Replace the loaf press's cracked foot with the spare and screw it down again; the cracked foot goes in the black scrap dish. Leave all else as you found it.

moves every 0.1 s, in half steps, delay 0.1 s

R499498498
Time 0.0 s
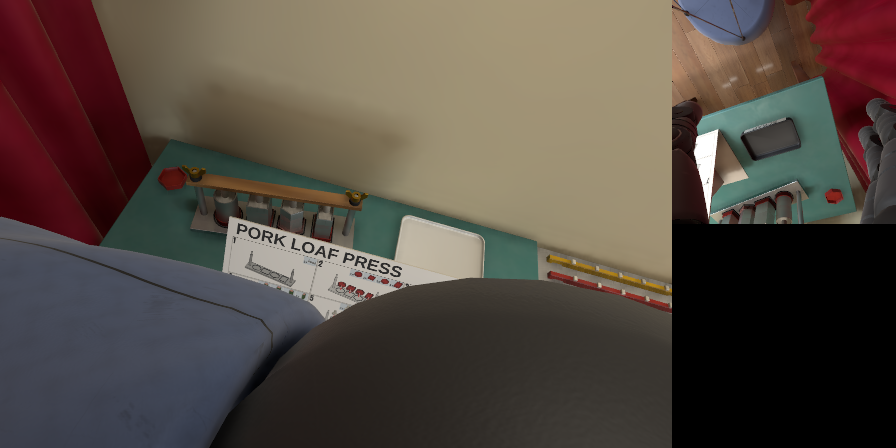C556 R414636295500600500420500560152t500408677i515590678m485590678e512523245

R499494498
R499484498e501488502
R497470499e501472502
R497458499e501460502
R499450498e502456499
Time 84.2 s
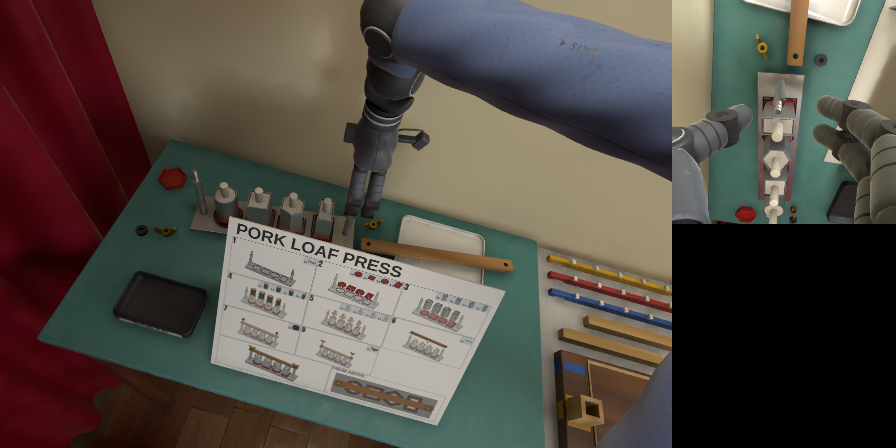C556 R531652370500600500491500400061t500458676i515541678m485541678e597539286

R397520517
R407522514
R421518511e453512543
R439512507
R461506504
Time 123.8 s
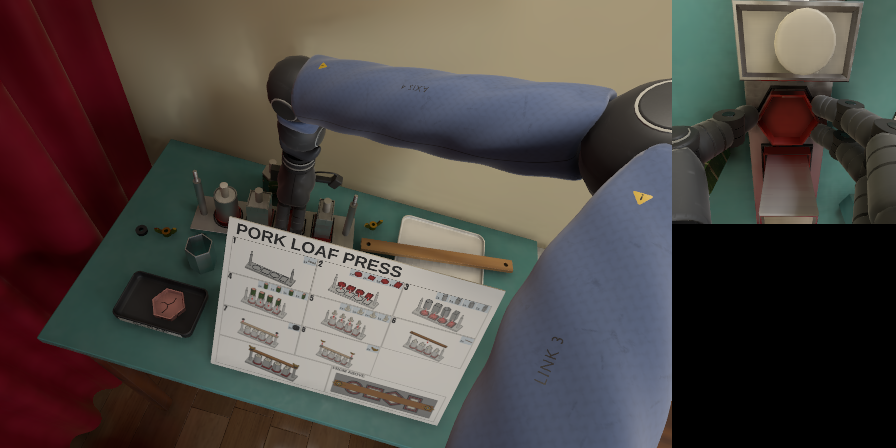C556 R504688376500600500486500401050t500464676i515535678m485538678e578556310

R499506498
R499498498
R497496499
hold
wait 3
Rt500506499i500495499m500494499
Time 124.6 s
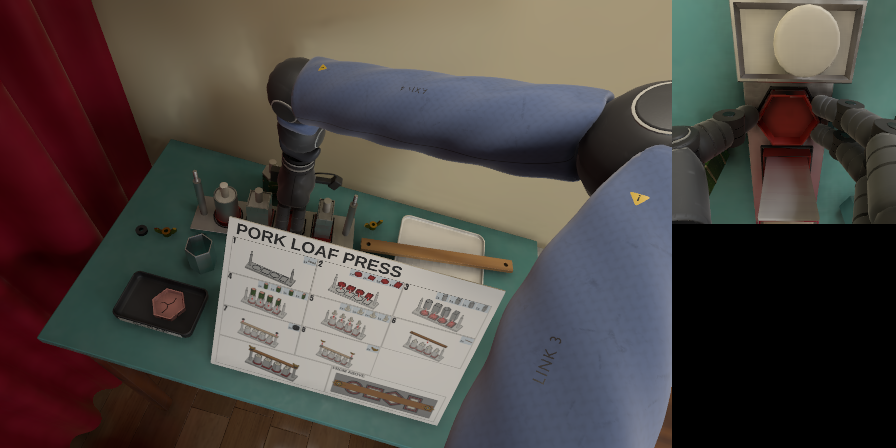C556 R504688375500600500486500401050t500464676i515535678m485538678e578556310

Rt500502500i500498500m500498500
Rt500499500i500501500m500501500
Rt500498500i500503500m500502500
Rt500497500i500504500m500504500
Rt500496500i500504500m500504500
Rt500496500i500504500
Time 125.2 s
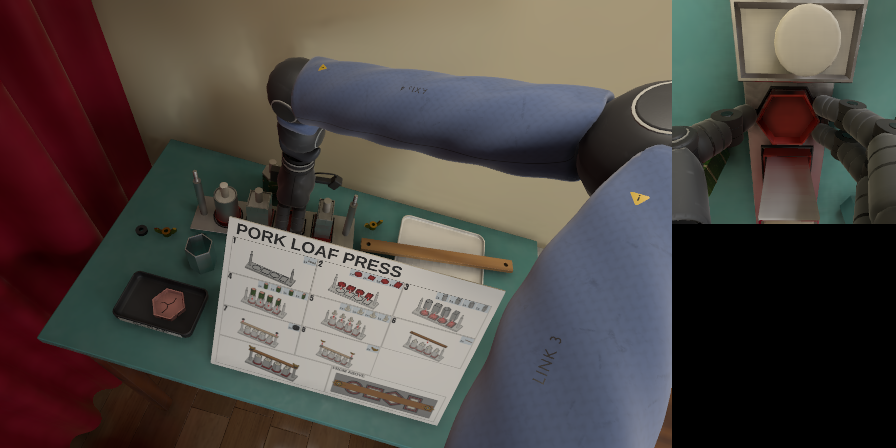C556 R504688376500600500486500401056t500461677i515538678m485541678e578556310

hold
R499492498t500504500i500496500m500495500
R499474498
R497452499500502500500t500504500m500495500
R500430507500510500500t500502500
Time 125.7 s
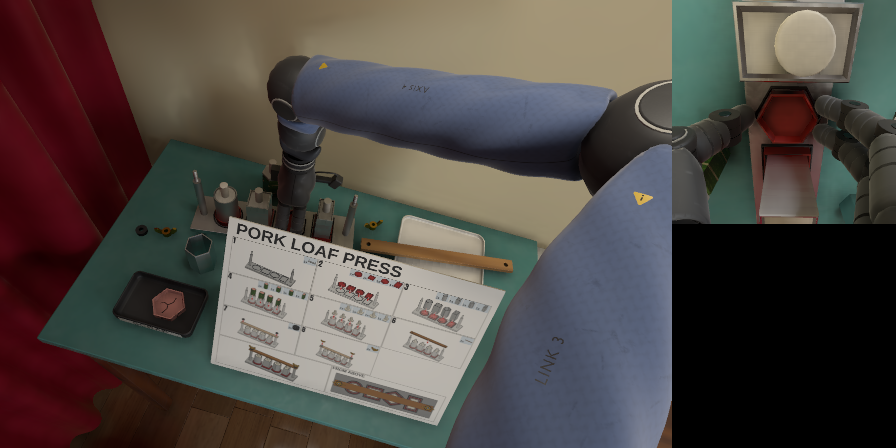C556 R504685376500600500486500401054t500462677i515537678m485539678e578553309

R504420516500520500500m500497500
R504424532500534500500e488470495
R503440542499548498500
R496458550499558498500
R489474550499562498500
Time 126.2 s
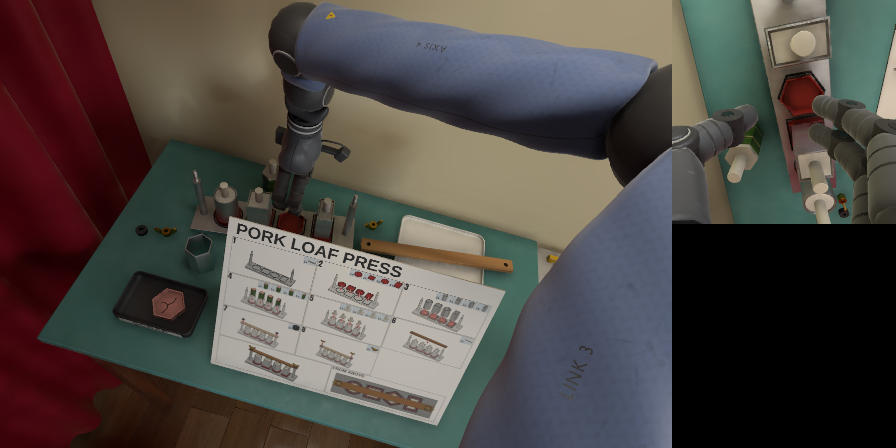C556 R505669382500600500463500407051t500463677i515536678m485536678e577547307

R481482543500562500500e466512526
R475482537502562499500e456486520
R469482534502562499500e453490522
R463484532502562499500e458508527
R460490527500558500500e459510526
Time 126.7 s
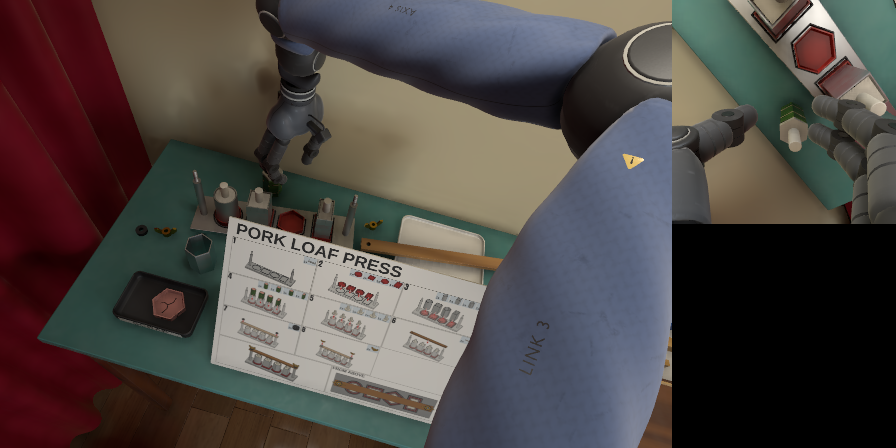C556 R500663395500600500415500448051t500463677i515536678m485536678e565547314

R463492524500552500500e454492520
R465494515500540500500e461494516
R474492508502528499500
R485496502
R496498500500504500500
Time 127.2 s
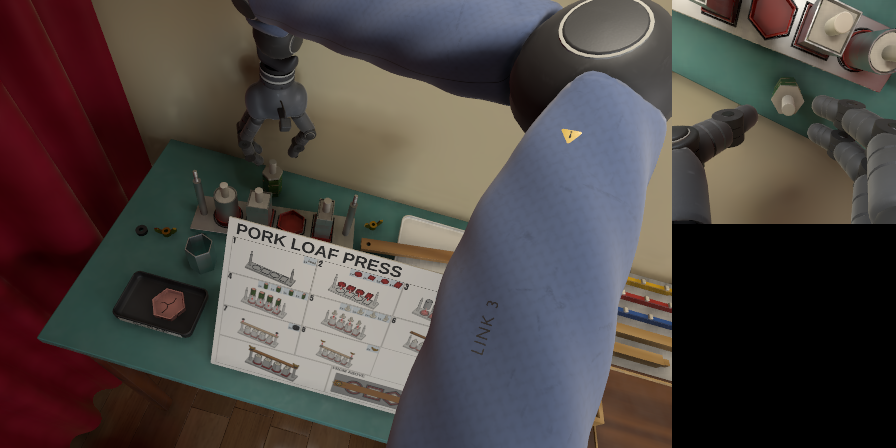C556 R492662400500600500402500482051t500463677i515536678m485536678e558546317

R499498498
hold
hold
R497500499
R499516498
R501538497
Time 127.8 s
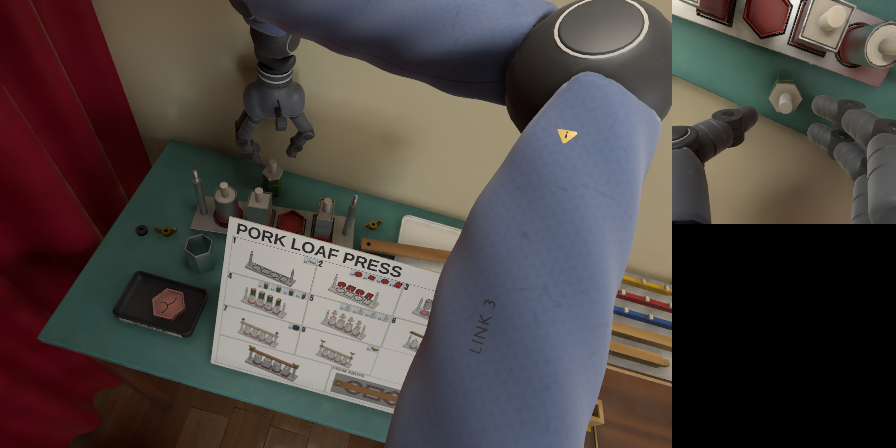C556 R492663400500600500401500483051t500463677i515536678m485536678e557547318

R501558497
R499568498
R499562498
R498550497e499532510
R498534497e498524508
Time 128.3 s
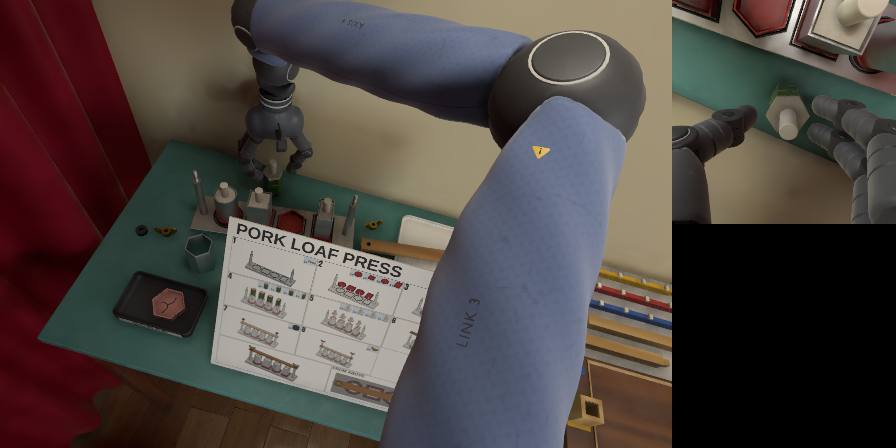C556 R492677400500600499401500483051t500463677i515536678m485536678e558555320

R496526498e499518505
R497514499e499516505
Re499510503
R499496498
Rt500505500i500496500m500495500
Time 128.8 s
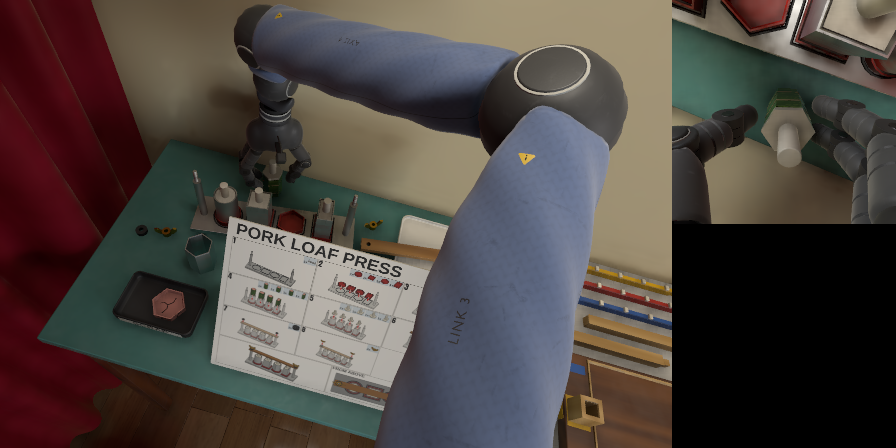C556 R492683400500600499401500483051t500463677i515536678m485536678e558558321

Ri500495500m500494500
Rt500505500i500495500m500494500
Rt500505500i500495500m500494500
Rt500505500i500495500m500494500
Rt500505500i500495500m500494500
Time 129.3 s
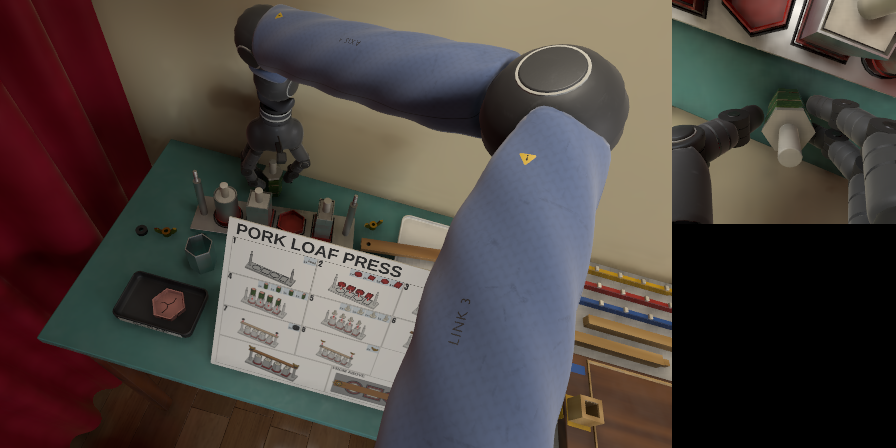C556 R492683400500600499401500483037t500470677i515530678m485529679e558558321

Rt500501500i500495500m500500499
Ri500495500m500500499
Rt500503499i500499500m500496499
Rt500507498i500498499m500493499
Rt500506498m500494499
Rm500496499
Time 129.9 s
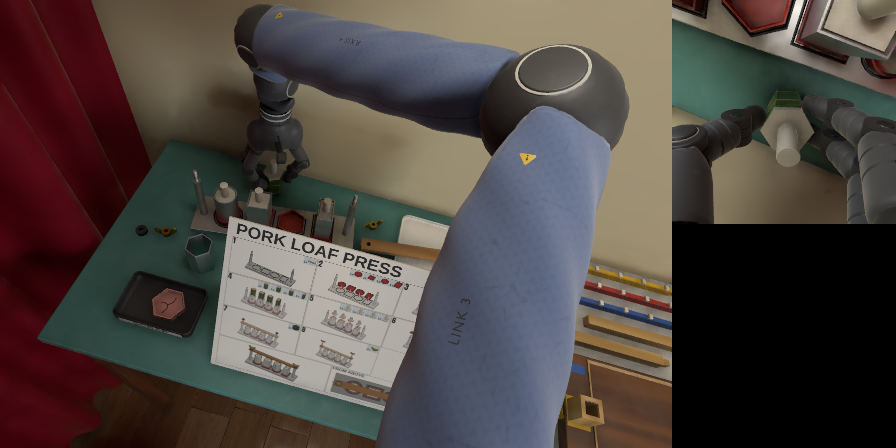C556 R492683400500600499401500483032t500472677i515526678m485527678e558558321

Ri500497499m500496499
hold
hold
R498476497
R500454496500498500500
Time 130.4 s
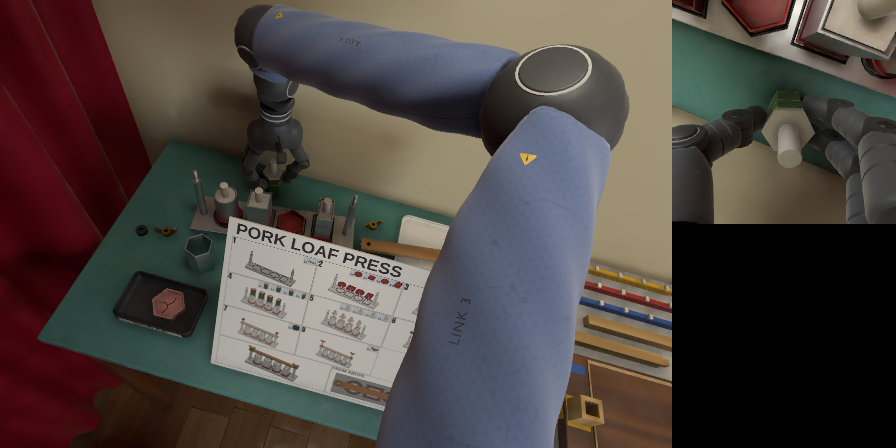C556 R492683399500600499401500483031t500472676i515526678m485526678e558558321

R502434487502486499500m500495499
R508428477500468500500t500505499i500497499
R512422468500452500500e514440471
R515426462500442500500i500497499e516436468
R516436459500438500500t500505499i500496499m500495499e518442467
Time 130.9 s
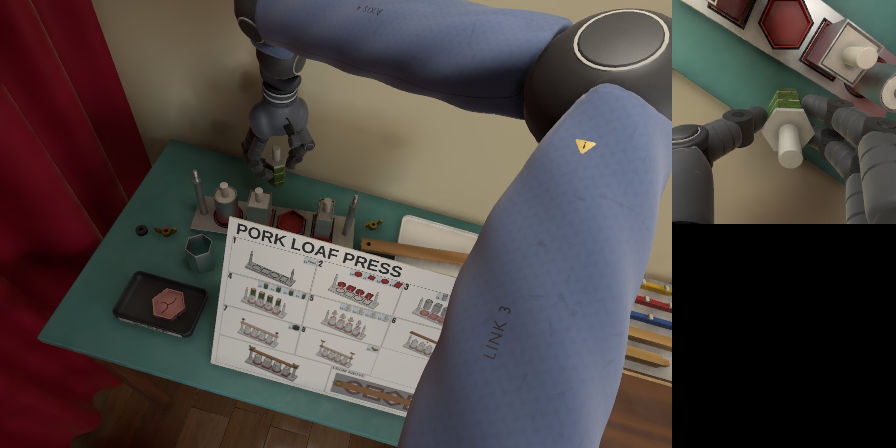C556 R495664393500600501412500453030t500473676i515526678m485526678e563543314

R517448458500436500500
R517464458499436498500
R518478460497436499500
R517496461498436501500e518478478
R516510459500438500500
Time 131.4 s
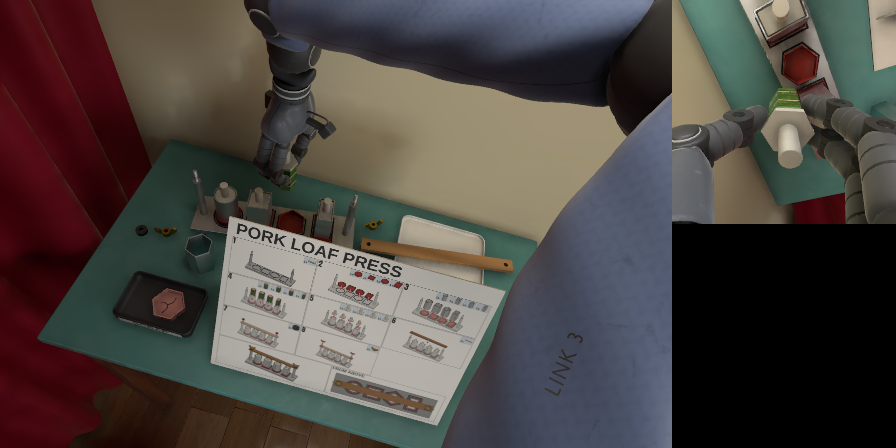C556 R500656384500600500448500415029t500473676i515525678m485525678e567534307

R517524461500438500500t500505498m500494498
R515538466500442500500
R508554477500464500500
R503562485e514548517
R501554493e518562520
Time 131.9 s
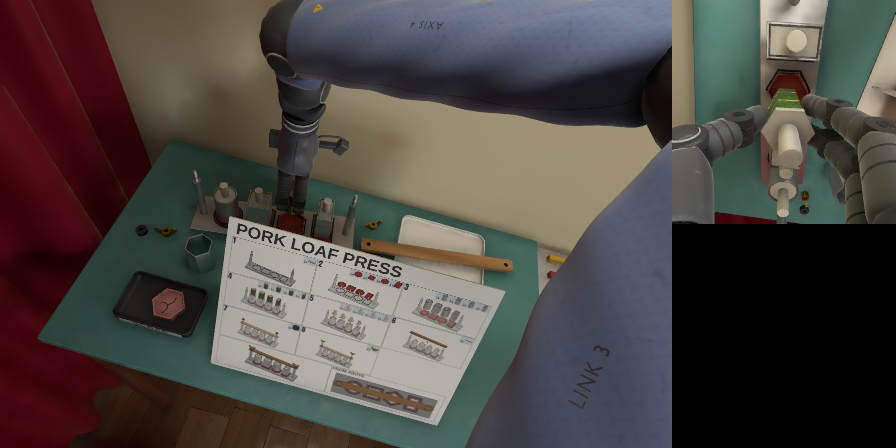C556 R504669376500600500491500400028t500474676i515525678m485524678e573536304

R499538498500500500500e516554516
R499518498e506530510
hold
hold
R496496498
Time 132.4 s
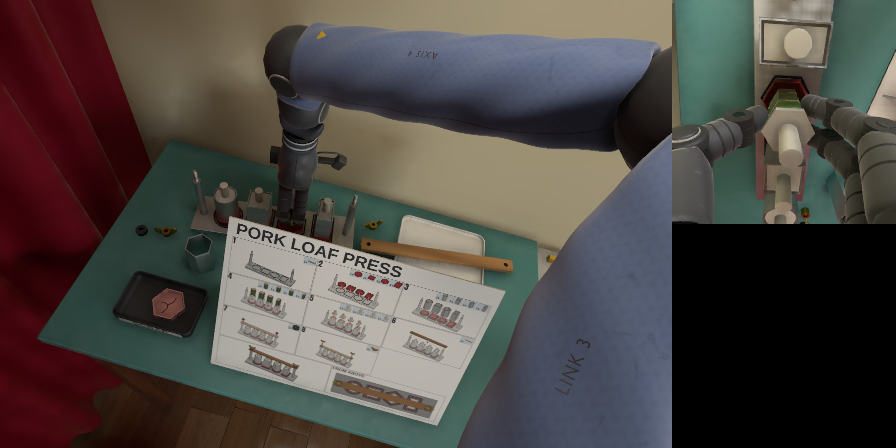C556 R504674375500600500491500400028t500474676i515525678m485524678e575542306

hold
R499506498
R499514498
R499518498
R497514499t500504499m500496499
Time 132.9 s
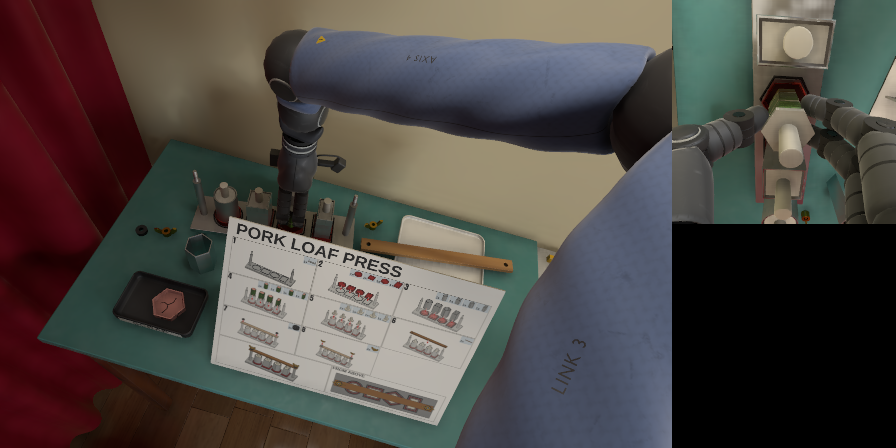C556 R504677375500600500491500400028t500474676i515525678m485524678e575543307

Rt500501500i500499500m500499500
R498498497t500499500i500501500m500501500
R498496497t500498500i500502500m500502500
Rt500497500i500504500m500503500
Rt500496500i500505500m500504500
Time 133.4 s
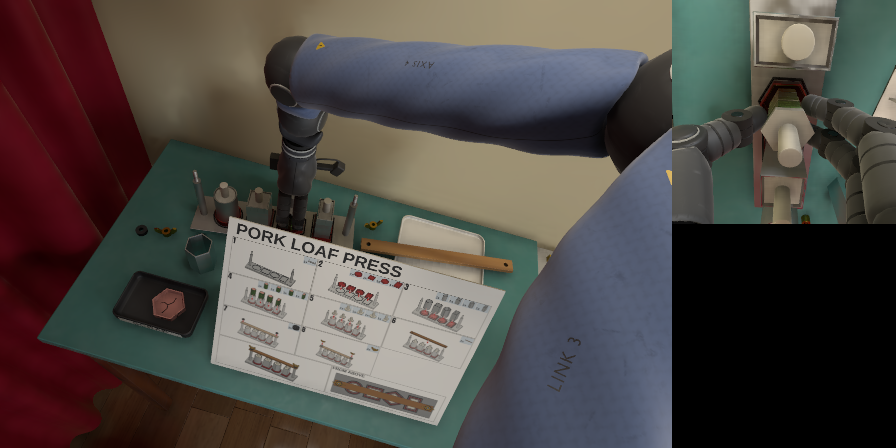C556 R504679375500600500491500400033t500471676i515527678m485527678e575545307

Rt500495500i500506500m500506500
hold
hold
Rt500499500
Rm500501500
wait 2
R497476499t500491500i500509500m500508500
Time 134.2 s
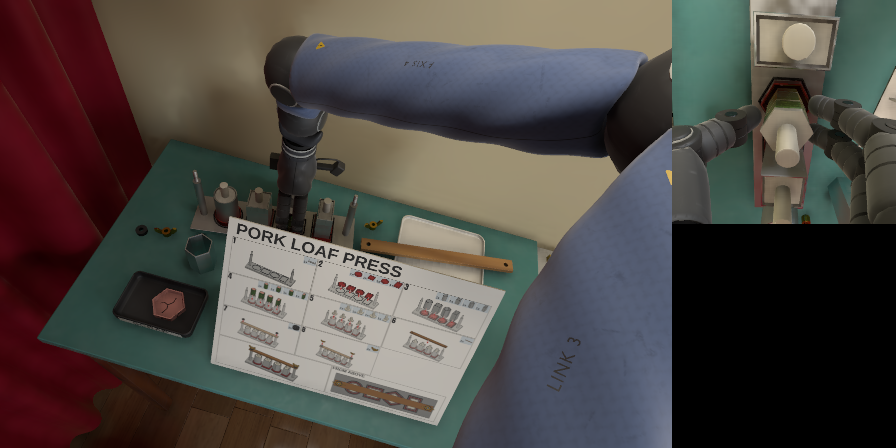C556 R504679375500600500491500400044t500466676i515533678m485533678e575545307

R497454499
R492430498m500507500
R481422495e486458487
R451428496
R421448490
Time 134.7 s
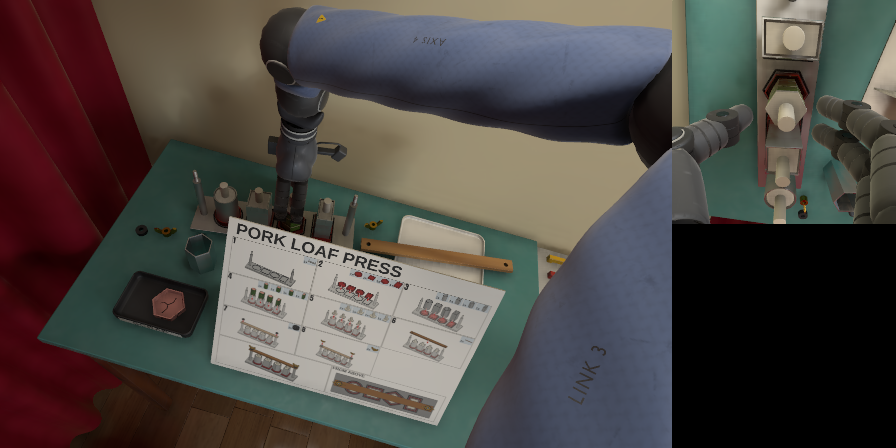C556 R503666375500600500490500400060t500458676i515541678m485540678e575538304

R405468483
R402478473e445488525
R406486460
R411492449
R420510440
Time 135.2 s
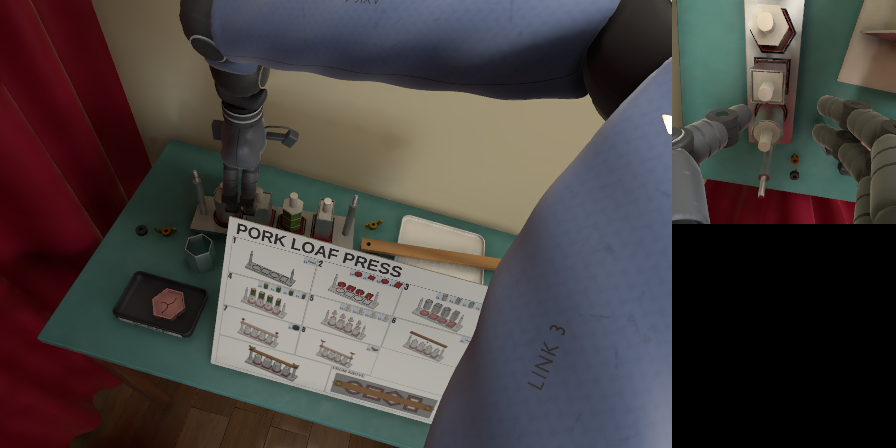C556 R477657368500600500490500400061t500458676i515541678m485541678e560532309

R429526437
R445544439e476524523
R459548448
R470542460
R479530471
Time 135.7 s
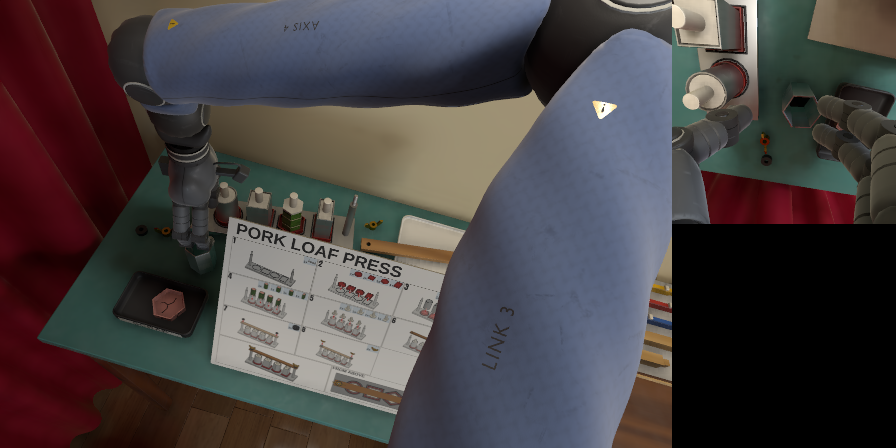C556 R463666355500600501490501400061t500458676i515541678m485541678e554535314

R489514485
R494502494
hold
hold
R499514498500496500500
R499530498500492500500
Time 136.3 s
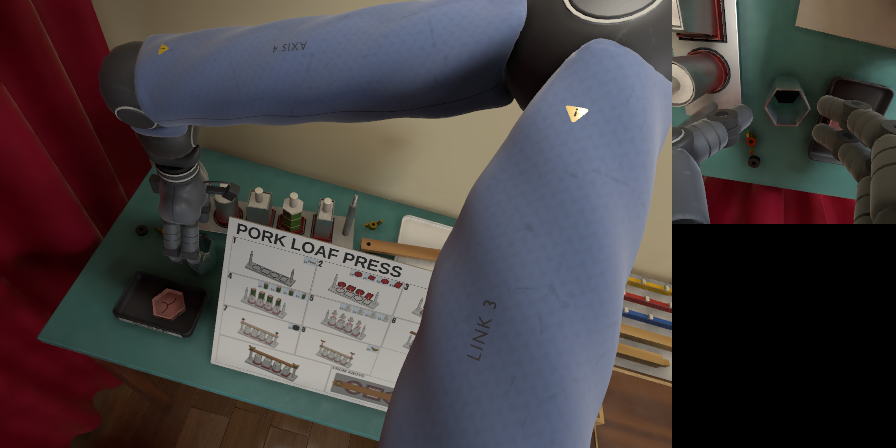C556 R461670351500600500491500400061t500458676i515541678m485541678e553538316

R499536498
R499532498
R499526498
R496520498
R496512498
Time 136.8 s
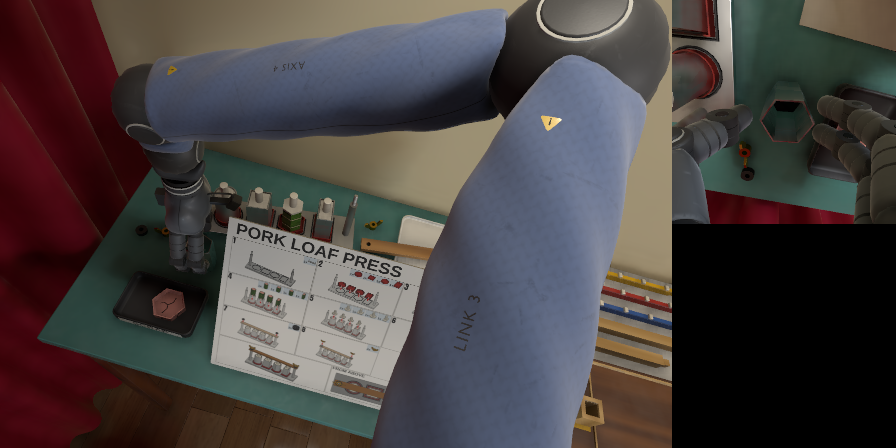C556 R461679351500600500494500400061t500458676i515541678m485541678e552544318

hold
hold
Rt500504500i500496500m500496500
Rt500505500m500495500
Ri500495500m500495500
Rt500505500i500495500m500495500
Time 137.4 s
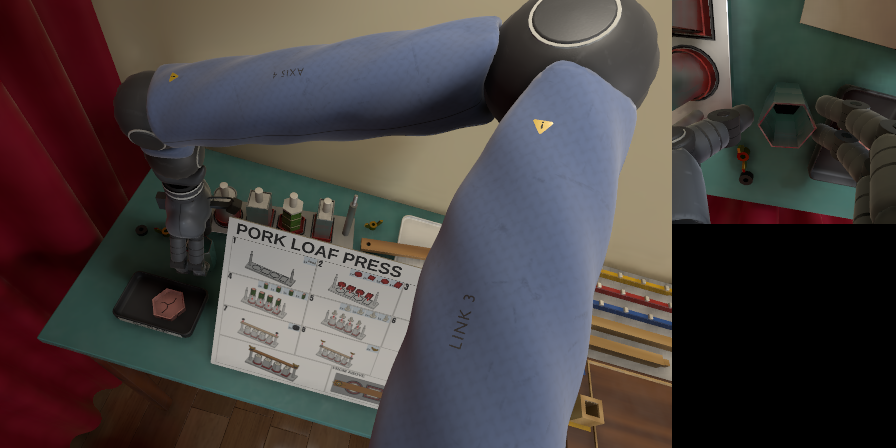C556 R461680351500600500494500400054t500461676i515538678m485537678e552545319

Rt500505500i500495500m500495500
Ri500495500m500495500
Rt500505500i500496500m500495500
Rt500499500i500496500m500500499
Ri500496500
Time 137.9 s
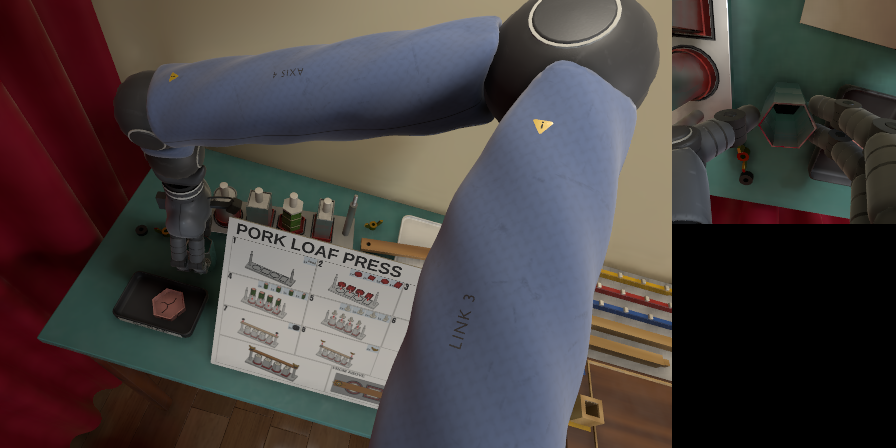C556 R461680351500600500494500400045t500465677i515532678m485533678e552545319

Rt500503499i500499500m500497499
Rt500509498i500497499m500493499
Rt500514497i500494498m500490498
Rt500513497i500492498m500490498
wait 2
R500476500e499484494
